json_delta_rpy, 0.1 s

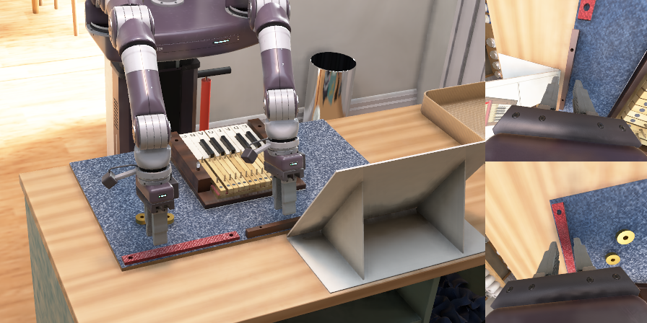R 655 -282 917, 15 0 -99, -99 0 -15, 31. L 663 7 923, 28 -1 -96, -96 1 -28, 29. Base. Camera 1899 -732 1919, -76 39 -53, 42 91 6

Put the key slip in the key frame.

{"left": {"position": {"x": 0.4, "y": -0.3, "z": -5.9}, "rotation": {"roll": 0.0, "pitch": 0.6, "yaw": 0.5}}}
